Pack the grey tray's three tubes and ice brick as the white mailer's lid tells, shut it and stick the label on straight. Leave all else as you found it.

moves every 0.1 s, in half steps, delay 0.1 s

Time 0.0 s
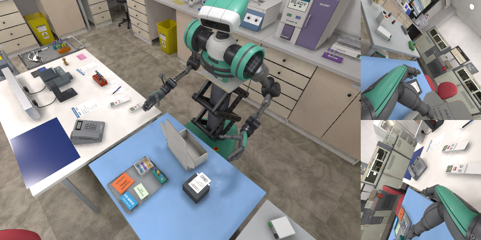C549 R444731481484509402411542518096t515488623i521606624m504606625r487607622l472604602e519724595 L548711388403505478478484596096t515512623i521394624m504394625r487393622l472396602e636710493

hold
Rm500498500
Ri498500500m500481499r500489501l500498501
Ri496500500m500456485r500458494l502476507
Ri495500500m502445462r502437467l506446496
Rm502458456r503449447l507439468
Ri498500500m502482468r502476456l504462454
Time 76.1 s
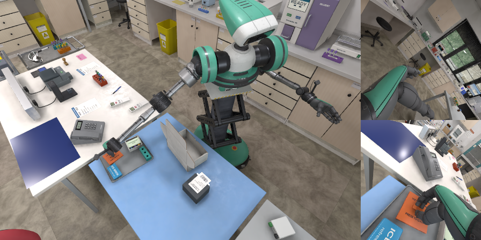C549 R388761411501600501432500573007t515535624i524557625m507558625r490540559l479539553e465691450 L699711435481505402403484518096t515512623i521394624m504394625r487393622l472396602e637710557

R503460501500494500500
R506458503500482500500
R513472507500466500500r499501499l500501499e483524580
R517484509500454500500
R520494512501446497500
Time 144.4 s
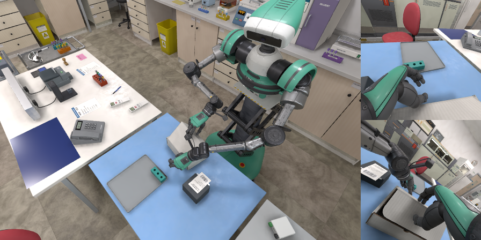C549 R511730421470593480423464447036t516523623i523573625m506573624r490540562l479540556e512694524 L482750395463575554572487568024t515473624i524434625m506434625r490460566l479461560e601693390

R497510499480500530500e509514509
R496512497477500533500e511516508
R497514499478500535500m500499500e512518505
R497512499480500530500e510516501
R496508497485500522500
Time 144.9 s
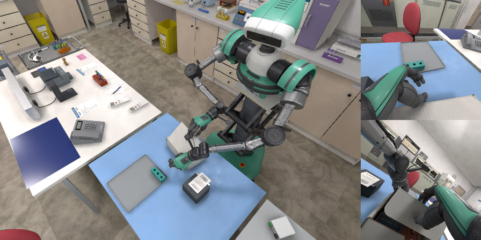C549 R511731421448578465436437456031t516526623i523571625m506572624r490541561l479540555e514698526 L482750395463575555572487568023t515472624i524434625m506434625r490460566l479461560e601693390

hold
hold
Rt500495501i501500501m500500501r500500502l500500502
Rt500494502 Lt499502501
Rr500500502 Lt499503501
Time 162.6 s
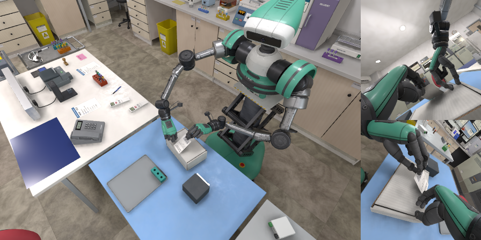C549 R480744428497600506540506408012t515534624i524560625m506561625r490540566l478539560e503670518 L503731417427552457545585527000t513458624i522449624m506448625r490457556l478458551e623716402

Ri501510501 L495488496
L496490497t501484493m499509495
Ri501510502 L496488497
Rm500501501 L496488497
L499488498
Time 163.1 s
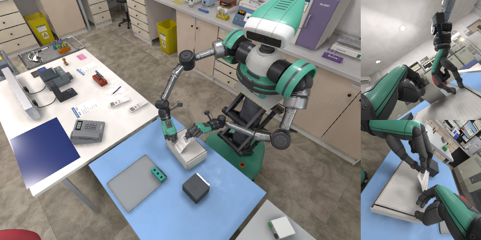C549 R480744428497600506540506408013t515533624i524562625m507561625r490540566l478539560e503670518 L502728417427552457545585527000t513458623i522449624m506448625r490457556l478458551e623715402

Ri501508502 L500490500
Ri501507502 L500488500
Rm499500500 L500488500
L500488500e498494492
L500488500
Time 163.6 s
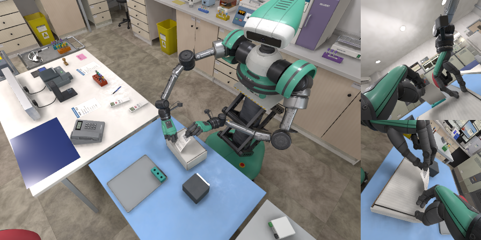C549 R480744428497600506540506408013t515533624i524561625m506561625r490540566l478539560e503670518 L502725417427552457545585527000t513458623i522449624m506448625r490457556l478458551e623715401

L500488500
Ri502507502m500499500 L502488499
Ri502506503m501499500 L502490499
hold
L499500498
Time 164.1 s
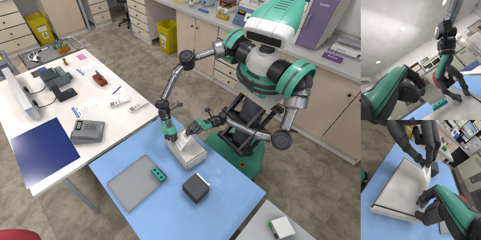C549 R480744428497600505540506408012t515533624i524560626m506560625r490540566l478539560e503670518 L502722417427552457545585527000t513458623i522449624m506448625r490457556l478458551e623714400

Lt502485494m499510495
hold
Ri501508501
hold
hold
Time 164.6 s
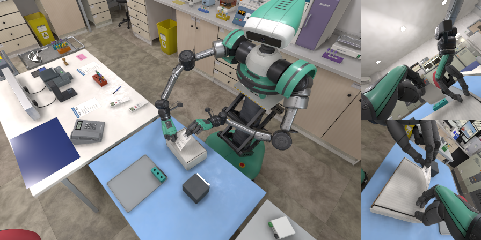C549 R480744428497600505540506408012t515533624i524560626m507560625r490540566l478539560e503670518 L502722417427552457545585527000t514459623i522449624m506448625r490457556l478458551e623714400

L499508503500494500500
Ri501507501 L498514505503488501500
L500520509504486503500
L500520509504484503500
L501522506503488501500
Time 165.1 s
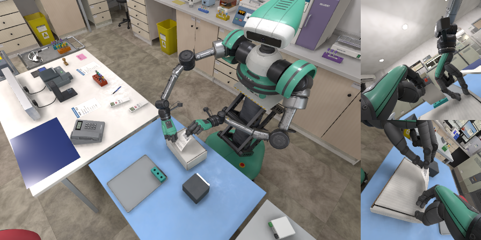C549 R480744428497600505540506408012t515533624i524561625m507560625r490540566l478539560e503670518 L503725418429552452542585532000t514459623i522449624m506448625r490457556l478458551e620717405

L500522504503492501500
L504526503
L508532507
Ri502506502m499501500 L515536510
L516536512
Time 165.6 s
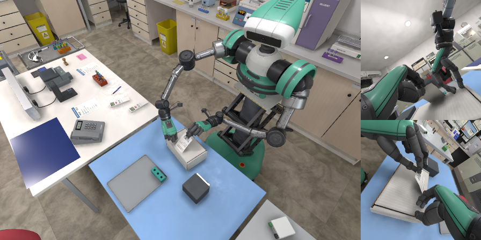C549 R480744428497600506540506408012t515533624i524561625m507560625r490540566l478539560e503670518 L504731419431552449539585535000t514459623i522449624m506448625r490457556l478458551e621719409

L517536514
L516534512t502484494i499508496m499510494e506502503
Ri501506502m501500500 L511522508
L503508501
hold
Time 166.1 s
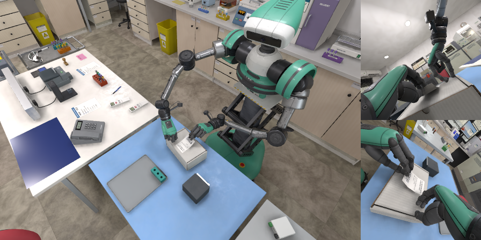C549 R480744428497600505540506408012t515533624i524561626m506561625r490540566l478539560e503670518 L508738422431552449539585535000t514459623i523448624m504448625r490457556l478458551e622720410

hold
hold
L501500497500502500500
L502500495500506500500
L502500495500506500500
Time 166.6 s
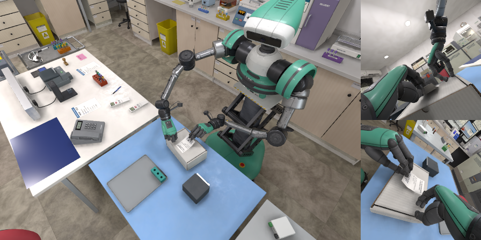C549 R480744428497600505540506408012t515533624i524560626m507561625r490540566l478539560e503670518 L508739422431552450540585534000t514459623i523448624m504448625r490457556l478458551e623719409

L502500495500506500500
Ri501506501
hold
hold
hold
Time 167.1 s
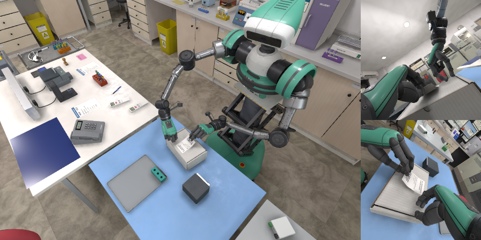C549 R480744428497600505540506408012t515533624i524561625m507561625r490540566l478539560e503670518 L508738421429552452541585533000t514459623i523448624m504448625r490457556l478458551e624719408

hold
R502492499
R508476493m499499500
R518474471i500503501
R533482452i499496499e506486465
R542494440i499495499e511492450
R540500441e514496451
